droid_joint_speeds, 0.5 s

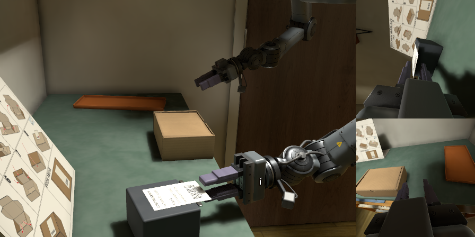R joints -34 30 -28 123 28 -17 11, 372 -197 940, 91 12 -40, 13 -99 0, 40. L joints 4 41 -58 75 59 -6 -36, 508 399 876, 98 19 -7, -7 -1 -100, 26. Torso joints 539. Base. Camera 692 1007 1242, -18 -93 -33, -98 19 2

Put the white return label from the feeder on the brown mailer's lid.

[0.00, 0.00, 0.00, 0.00, 0.00, 0.00, 0.00, 0.57, 0.05, -0.02, 0.02, -0.06, -0.05, 0.01, 0.02, 0.73, 0.000, 0.000, 0.000, 0.000]
